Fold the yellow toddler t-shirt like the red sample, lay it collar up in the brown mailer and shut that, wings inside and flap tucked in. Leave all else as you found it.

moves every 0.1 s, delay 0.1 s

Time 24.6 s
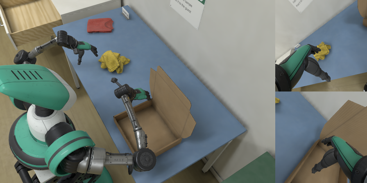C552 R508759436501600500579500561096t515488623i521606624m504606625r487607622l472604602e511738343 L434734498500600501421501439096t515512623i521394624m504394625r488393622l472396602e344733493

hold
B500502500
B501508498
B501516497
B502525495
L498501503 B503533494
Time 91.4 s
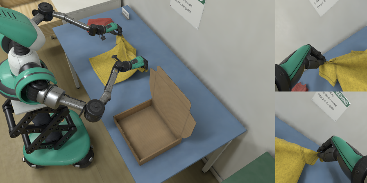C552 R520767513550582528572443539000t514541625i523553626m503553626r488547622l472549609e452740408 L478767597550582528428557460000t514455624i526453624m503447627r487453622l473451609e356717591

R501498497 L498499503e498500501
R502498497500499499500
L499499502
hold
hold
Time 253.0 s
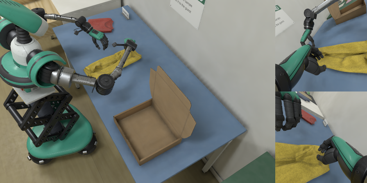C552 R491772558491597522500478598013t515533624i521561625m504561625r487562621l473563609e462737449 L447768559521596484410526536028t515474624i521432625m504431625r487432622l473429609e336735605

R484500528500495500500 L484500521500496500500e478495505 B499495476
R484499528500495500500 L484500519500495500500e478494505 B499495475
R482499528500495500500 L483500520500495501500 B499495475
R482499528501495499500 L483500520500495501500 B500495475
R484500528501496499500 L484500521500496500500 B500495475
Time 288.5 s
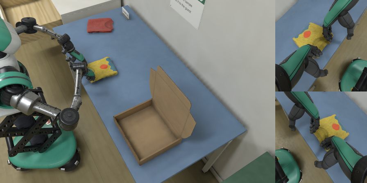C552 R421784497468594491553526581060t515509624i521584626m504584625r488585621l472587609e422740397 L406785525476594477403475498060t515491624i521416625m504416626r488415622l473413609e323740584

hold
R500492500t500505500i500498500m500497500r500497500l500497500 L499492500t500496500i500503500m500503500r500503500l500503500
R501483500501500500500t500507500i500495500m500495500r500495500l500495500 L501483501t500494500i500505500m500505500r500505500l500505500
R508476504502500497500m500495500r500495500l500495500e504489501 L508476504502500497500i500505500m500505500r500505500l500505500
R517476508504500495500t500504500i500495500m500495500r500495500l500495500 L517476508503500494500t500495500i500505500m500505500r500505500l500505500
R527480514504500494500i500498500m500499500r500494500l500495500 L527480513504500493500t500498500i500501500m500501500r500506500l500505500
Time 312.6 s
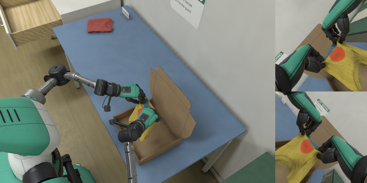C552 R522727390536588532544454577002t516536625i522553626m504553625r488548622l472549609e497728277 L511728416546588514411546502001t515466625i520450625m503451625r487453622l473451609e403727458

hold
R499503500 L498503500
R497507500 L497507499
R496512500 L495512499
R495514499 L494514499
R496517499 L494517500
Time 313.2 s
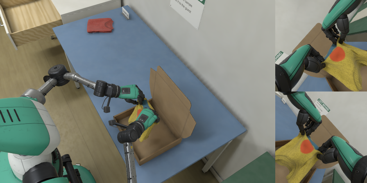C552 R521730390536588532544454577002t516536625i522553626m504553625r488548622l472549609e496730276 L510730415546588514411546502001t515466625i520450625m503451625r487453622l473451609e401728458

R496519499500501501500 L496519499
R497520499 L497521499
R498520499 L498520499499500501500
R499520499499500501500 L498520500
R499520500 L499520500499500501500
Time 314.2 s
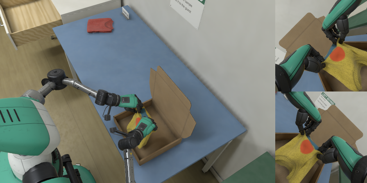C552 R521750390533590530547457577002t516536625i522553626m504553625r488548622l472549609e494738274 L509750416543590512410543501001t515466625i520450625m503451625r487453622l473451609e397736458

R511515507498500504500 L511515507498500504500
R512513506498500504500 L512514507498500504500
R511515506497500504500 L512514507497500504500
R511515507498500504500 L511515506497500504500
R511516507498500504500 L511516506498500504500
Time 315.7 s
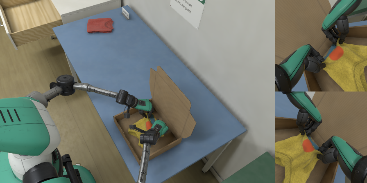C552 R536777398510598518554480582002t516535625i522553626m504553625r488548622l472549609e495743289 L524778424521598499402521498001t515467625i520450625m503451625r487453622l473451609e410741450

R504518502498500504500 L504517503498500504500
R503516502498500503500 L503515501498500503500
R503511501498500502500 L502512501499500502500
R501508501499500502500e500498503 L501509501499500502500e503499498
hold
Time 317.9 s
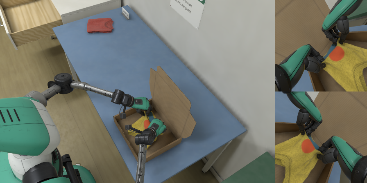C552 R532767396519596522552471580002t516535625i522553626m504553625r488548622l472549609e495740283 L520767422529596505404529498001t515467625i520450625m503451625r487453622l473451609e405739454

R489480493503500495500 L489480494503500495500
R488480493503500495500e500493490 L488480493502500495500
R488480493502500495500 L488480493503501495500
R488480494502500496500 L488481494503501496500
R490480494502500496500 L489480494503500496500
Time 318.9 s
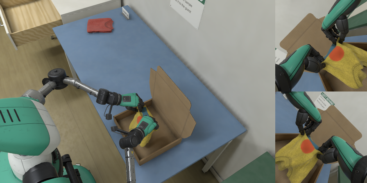C552 R521746390534589531546455577002t516536625i522553626m504553625r488548622l472549609e494736273 L509746415545589513411545502001t515467625i520450625m503451625r487453622l473451609e398734458

R484493491 L484494491
R487496492 L486497493500500500500
R490499494 L489499494e495496502
R494500496 L493500496
hold
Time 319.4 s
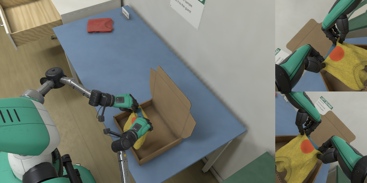C552 R514743386536588531546454576002t516536625i522553626m504553625r488548622l472549609e493735270 L502743411546588514411546502001t515467625i520450625m503451625r487453622l473451609e395733460

R499499500
hold
hold
hold
hold
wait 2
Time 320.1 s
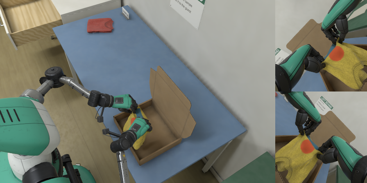C552 R514743386535588531546455577002t516536625i522553626m504553625r488548622l472549609e493735270 L502743411546588514411546502001t515467625i520450625m503451625r487453622l473451609e395733460

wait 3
R500500499
R499503499 L499502500
R498505498499499501500 L498505500499500501500
R496508497499499502500 L496508499498500503500
R494509496499500503500 L494509498498500503500
R491510495499500503500 L491510496499500503500
R491510494498500503500 L490510495499500503500
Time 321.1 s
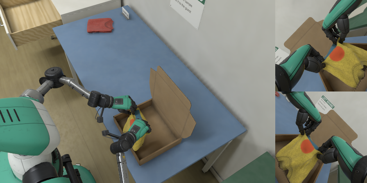C552 R512746385533589531546456577002t516536625i522553626m504553625r488548622l472549609e493736269 L500746411543589512410543501001t515467625i520450625m503451625r487453622l473451609e394734460

R495512496498500502500 L494511497498500503500
R500514500498500502500 L500513500
R507513504499500502500e501501503 L507513504499500502500
R511510506499500502500 L511510506499500502500
R514506507499500502500 L513507507499500502500
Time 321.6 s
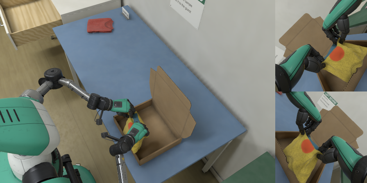C552 R510753384529591528548461579002t516535625i522553626m504553625r488548622l472549609e492737268 L499753410539591510408540500001t515467625i520450625m503451625r487453622l473451609e393736459

R514504508499500502500 L514504508499500502500
R513504508499500502500 L514504508499500502500
R513506508499500502500 L513505508499500502500
R513507508 L513507508
R513508507499500501500 L513508507499500501500
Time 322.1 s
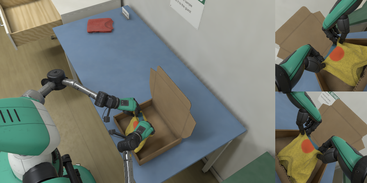C552 R517756388526593526549464579002t516535625i522553626m504553625r488548622l472549609e493738273 L505756414536593508407536500001t515467625i520450625m503451625r487453622l473451609e397737458

R512509506499500502500 L512509507499500502500e506499498
R511509507499500502500 L512509507499500502500e506498498
R511510507499500502500 L512509507499500501500
R512510506499500502500 L511511506499500502500
R511510506499500502500 L510511506499500502500
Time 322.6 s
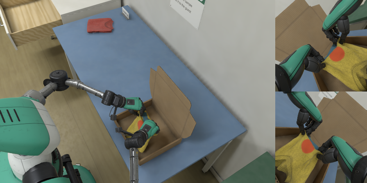C552 R524761392522594524551468580002t516535625i522553626m504553625r488548622l472549609e494739278 L513761418533594506406533499001t515467625i520450625m503451625r487453622l473451609e401737456

R511510506499500502500 L511510506499500502500
R510511506499500502500 L511511506498500502500
R510512506499500502500 L510511506498500502500
R510512506498500502500 L509512506499500502500
R510512505498500502500 L510512506499500502500
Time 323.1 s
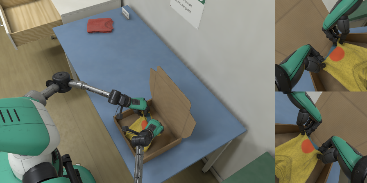C552 R529767395519596523552471581002t516535625i522552626m504553625r488548622l472549609e495740281 L517767420529596504404529498001t515467625i520450625m503451625r487453622l473451609e404738455

R510512505499500502500 L510512506499500503500
R509513505499500503500 L509513505498500503500
R509513505498500503500 L508513505498500503500
R508513505498500503500 L508514504498500503500
R507513504498500503500 L508513505499500503500
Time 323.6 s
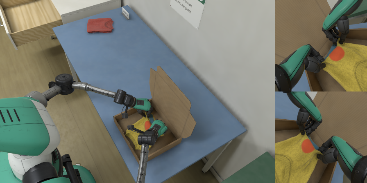C552 R535774398513597519553477582002t516535625i522552626m504553625r488548622l472549609e495742287 L523774423523597501403523498001t515467625i520450625m503451625r487453622l473451609e408740452

R507514504499500503500 L508514504499500503500
R507515504499500502500e501500508 L507514504499500502500
R506515503498500503500 L506514504498500502500
R505513503 L505513503498500503500
R504511502499500502500 L504511502
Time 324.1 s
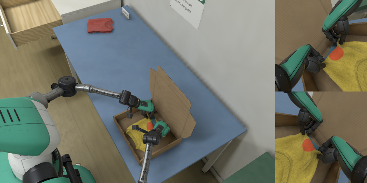C552 R538781399509598517554481582002t516535625i522552626m504553625r488548622l472549609e495742290 L526781425519598499402519497001t515467625i520450625m503451625r487453622l473451609e411741449

R503509501499501502500 L503509501499500502500
R502506501 L502506501
L501503501
hold
R500500500
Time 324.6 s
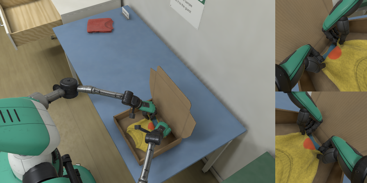C552 R539785400506599515555484582002t516535625i522552626m504553625r488548622l472549609e495743293 L527785426516599497401516497001t515467625i520450625m503451625r487453622l473451609e413742448

hold
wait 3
R500501500499500502500 L500501500499500502500
R500501500498499503500 L500501500498500503500
R501502500497500505500 L500502500498500505500
R501502499496500506500 L500502501498500505500e507494498
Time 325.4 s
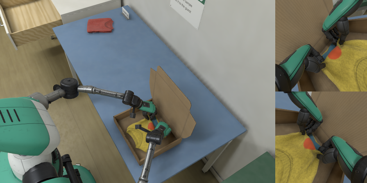C552 R539786400502599513555488583002t516535625i522552626m504553625r488548622l472549609e495743294 L527786426512599495401512497001t515467625i520450625m503451625r487453622l473451609e414742447

R500502500496500505500 L500502500497500505500
R500502500497500504500 L500501501498500504500
hold
hold
hold
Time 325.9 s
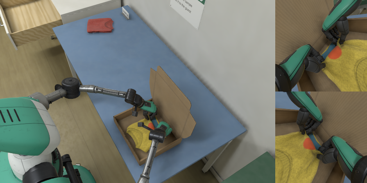C552 R539786400496599509556494583002t516535625i522552626m504553625r488548622l472549609e495742297 L527786426507599492400506497001t515467625i520450625m503451625r487453622l473451609e416740446

Ri497487495m501495498 Li500512495m501504498
R500500499t500510496i498495498m500502500r499507501l498507501 Lt501490497i501503499m501497500r500492501l498493501
Rt499494499i500514501m500515501r499517501l498519502 Lt500505499i501486501m500485501r499481501l498481502
Rt500482500i500521500m500521501r499527501l500527500 Lt499516500i500474500m500473502r499474501l499474500
Rt500479500i500523498m500518499r500520500l502523499 Lt499519500i499475499m500478500r500476500l501480499
Rt500484500i500516498m500513499r501511499l502513498 Li499482499r501487499
Rt500492500i500507499r501507499l501506499 Lt500506500i500493500m500494499r501494499l501493499
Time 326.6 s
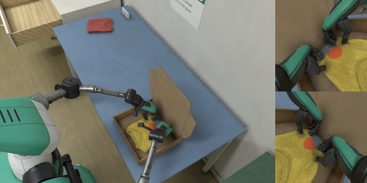C552 R539786400496599509556494583039t515519624i521574626m504573625r487573623l472577610e495742297 L527786426506599492400506497040t515481624i521426625m504427626r486426623l471425610e416740446

Rt500496500 Lr501498499
Rl500501500
Li500501500
hold
R500500500 L500500500
R500501500t500500501 L499501500
R500502499t500501500 L499502500
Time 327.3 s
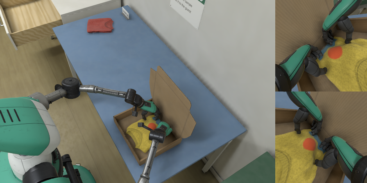C552 R539786400496599509556494583048t515514624i521578625m504578625r488578622l472580609e495742297 L527786426507599492400506497046t515484624i521423626m504423626r488422622l472420609e416740446

R500502499t500502500r500498500l500498500
R500502499t500507499i500497500m500499500r500495500l500495500 L500501500
Rt500511499i500494500m500498500r500495500 L500501500
Rt500511499m500497500r500496500l500496500
Rt500506499m500497500r500496500l500497500 L499501501
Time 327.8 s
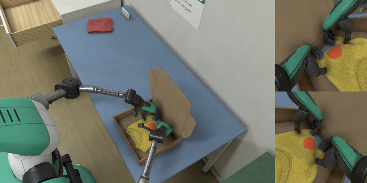C552 R539787399496599509556494583038t515522624i521574625m504576625r488574622l472575609e495742297 L527787426507599492400506497046t515484624i521423626m504423626r488422622l472420609e416741446

R500501500t500502500i500497500m500497500r500495500l500495500
Rt500499500m500497500r500495500 L500501500m500500499
R500501499i500499500l500496500 L500501500
Rt500499501r500497500
R501501499t500499501 L499501501t501500500
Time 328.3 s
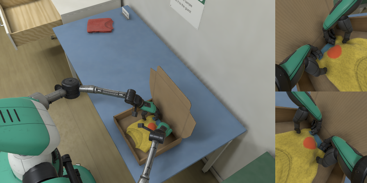C552 R539788399496599509556494583031t515525623i521571625m504572625r488568622l472569609e495743297 L527788426507599492400506497046t515484624i521423626m504423625r488422622l472420609e416741446

hold
R500501500i500499500m500499500l500498500 Lm500500501
Rr500499500 L500501500
Lm500499501
R500501499r500498500 L500501500
Lt499500500
Rm500499501
hold
hold
Ri500499500l501499500
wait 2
R501501500t499497500i500502500m500502500r500503500l500503500 Li500500499m500499499
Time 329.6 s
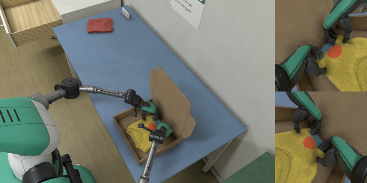C552 R539788399496599509556494583030t516525624i521569625m504570626r488565622l473566609e495743297 L526788426507599492400506497046t515483624i521423626m504423626r488422622l472420609e416741446

R502501499t499492500i500507500m500507500r500510500l499511501
R503501499t499488500i500511500m500510500r500514500l500513500
R504501499t500488500i500510500m500510500r500513500l500512499 Lt500501500
R504500500t500490500m500508500l500508499 Li500500501m500500501
R503500499t500492500m500503500
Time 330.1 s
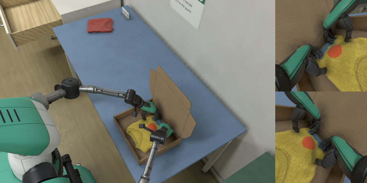C552 R541788399496599509556495583051t516515624i521580625m504581625r488580622l472581609e495743297 L527788426507599492400506497046t515484624i521422625m504422625r488422622l472420609e416741446

R503500499t499493500
R503500499i500501500m500499500
R503500499
R503501499i500501500
Rt499500500
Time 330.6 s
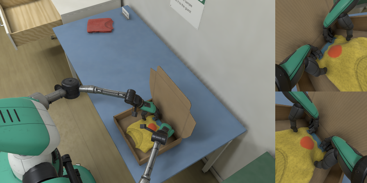C552 R542788398496599509556494583058t515509624i521581625m504582625r488581622l472584609e495742297 L527788426507599492400506497046t515484624i521423626m504423625r488422622l472420609e416741446

hold
Rt500504500i500498500m500499500r500497500l500496500
Rt501510500i500496500m500498500r500495500l500494500
R500499500t501515499i500493499m500496499 L500500500t499503501i500498500m500497500r500498500l500498500
R499492500t500511499r500496500l500496500 L499493500t499510501i500492500m500491500r500492500l500492500
R498482498t500505500i500496500m500496500r500495500l501496500 L497483499500499500500t500517500i500487500m500483500r500487500l501491500
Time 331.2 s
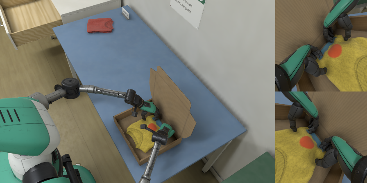C552 R542787398496600509556495583041t516521624i521575625m504578625r488576622l472578609e495742297 L526787426506599492400506497052t514487625i521420626m504420625r488420622l472417609e416741446

R496471495503501502500m500497500r500494500l501495500 L494471496500497498500t500523498i500484500m500478499r500483500l500485497
R494463491506503505500t500493501i500504501m500501501r500504499l500505500 L491462494500495497500t501518498i500483499m500482499r500483500l500486495
R494458486508504509500t500490500i500507500m500505500r500509500l500509500 L489456490501494495500t501513498i500485498m500487499r500485500l500490496
R495462484508504509500 L490461490501494495500m500493500r500489500l500493496
R498479490t500495500r500505500 L495478493501496497500l500494497
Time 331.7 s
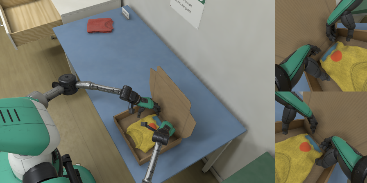C552 R539770393488597520560492579051t515514624i521580625m504580625r488580622l472583609e496739289 L522769423514599494401513489096t515512623i521396624m504394625r488395622l472400605e412736451

Ri500501500m500501500 Li500498500
R500501501500500501500 L500501500
R500500501
hold
hold
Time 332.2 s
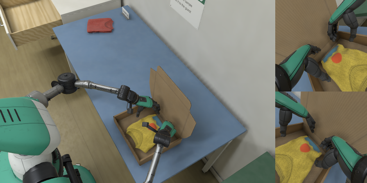C552 R539768393486597521561492579054t515512624i521581625m504581625r488582622l473583609e496739288 L522768422514599494402513487096t516513623i521394624m504393625r488393622l472396602e412736451

hold
hold
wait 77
R499496496502501502500t500496500i500504500m500504500r500504500l500505500 L498494498501499498500
R499491491504502504500t500492500i500508500m500508500r500508500l500506500 L496487497502498496500
R499486486507504507500 L495479495503496493500
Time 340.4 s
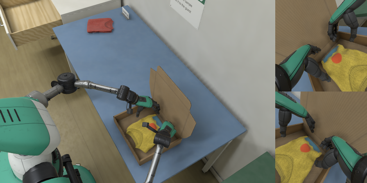C552 R539767392484596524562491578061t515509624i521585625m504585625r488586622l472588609e496739286 L522766422517598496402516486096t515513623i521394624m504393625r488393622l472396602e411736452

R499483483509505509500 L495475495503495491500
R499482481511506511500l500502499 L495472494504495490500
R499480480511506512500 L495471494504495490500
R499480480511506512500 L496470494505494489500
R499480480512506513500 L497470494505494489500
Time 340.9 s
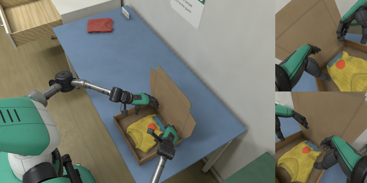C552 R538757383471586543571490569070t515504624i521589625m504589625r488590622l472591608e493740274 L520752419534594505408534479096t515513623i521394624m504393625r488393622l472396602e408735453

R500481481512506513500 L498471494504494489500e501494501
R501482482512506512500 L499471494504494489500
R501482482511506512500 L500472495505494489500
R501483483511506512500 L500473495505494489500
R501482483512506512500 L500473496504494489500
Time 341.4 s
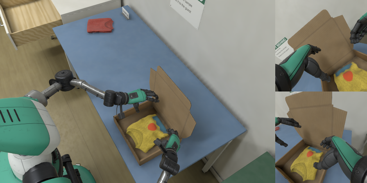C552 R537747374461567563580492559070t515504624i521589625m504589625r488590622l472592608e489740264 L520737417550585516420553473096t515513623i521394624m504393625r488393622l472396602e410733453

R501483484512506512500 L500473495504495489500
R502483485512506512500e491497482 L502473495505495490500
R502484485512506512500 L503474496506496490500
R502484485512506512500 L505475497505496489500e507494497
R502485486512506512500 L506476498505496489500
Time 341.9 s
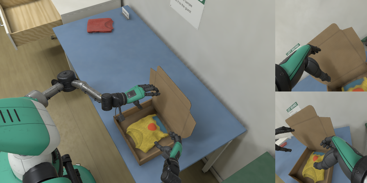C552 R538738367457543579587498549070t515504624i521589625m504589625r488590622l472592608e484739255 L522723415564572527433569472096t515513623i521394624m504393625r488393622l472396602e414731451

R503485486511506512500 L507475499505496489500
R502486487511506513500 L509476499505496490500
R503486487512506512500 L511477499505496490500
R502486488512506512500 L511477500505496490500
R502487489511505511500 L511479500505497490500
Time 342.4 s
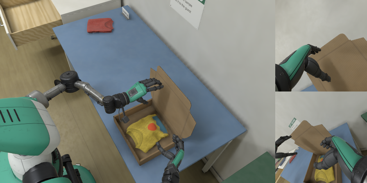C552 R539730361460517590592508539070t515504624i521589625m504589625r488590622l472592608e479739248 L527710415573557538449582474096t515513623i521394624m504393625r488393622l472396602e419729447

R502489491509505509500 L510482500504497491500e508495494
R502492494507504507500 L508487501503498493500e506495496
R501494496505503505500 L506491501502498495500
R501498498503501503500 L503496501
hold
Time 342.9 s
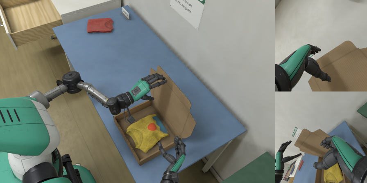C552 R540725358464503593593514535070t515504624i521589625m504589625r488590622l472592608e477739245 L531704416577547543459588477096t515513623i521394624m504393625r488393622l472396602e422727445

L499499500
hold
hold
L500500500
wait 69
L504500500501500498500
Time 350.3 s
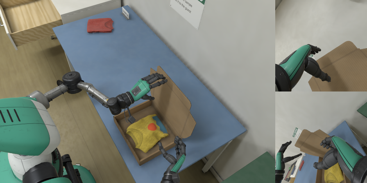C552 R540725358464502593593514535070t515504624i521589625m504589625r488590622l472592608e476739246 L531704416577547543459588477096t515513623i521394624m504393625r488393622l472396602e422727445

L510501501502500497500
L516503501503500495500
L520504502504500493500
L522506505505500491500
L522509507505500491500
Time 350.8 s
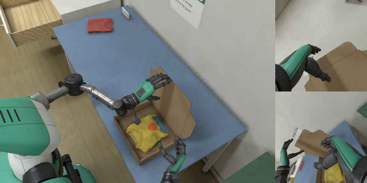C552 R540725358464502593593514535070t515504624i521589625m504589625r488590622l472592608e476739245 L539705417581537545468593482096t515513623i521394624m504393625r488393622l472396602e425730442

L519511508504501492500e505505494
L516510508503501494500
R499499499 L511508507503500495500
L507507504
L503504501
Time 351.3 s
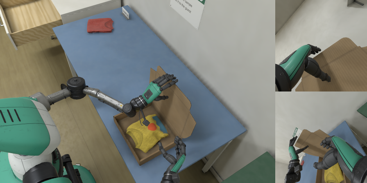C552 R540725358464502593593514535070t515504624i521589625m504589625r488590622l472592608e476739245 L546709420584526547477596488096t515513623i521394624m504393625r488393622l472396602e427732439

hold
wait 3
L500501501
L500503501
L499504501
L499505500500500499500
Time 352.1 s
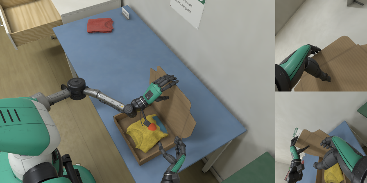C552 R540725358464502593593514535070t515504624i521589625m504589625r488590622l472592608e476739245 L547711421584526547477597488096t515513623i521394624m504393625r488393622l472396602e427733439

L498505499
L497505498
L496504498
L495503498
L495502497i500504501
